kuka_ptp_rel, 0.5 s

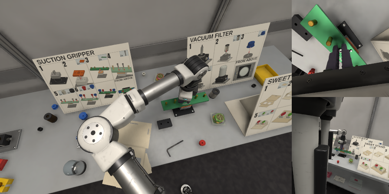R joints -13 94 85 109 84 94 44, 591 -315 96, 0 0 -100, 63 -77 0, 8. Torso joints 604. Base. Camera 445 -16 655, 41 -27 -87, -60 -80 -4

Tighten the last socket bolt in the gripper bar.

PTP_REL {A1 -0.07, A2 0.36, A3 0.18, A4 0.11, A5 -0.34, A6 -0.23, A7 -0.79}
GRIP(22.7)
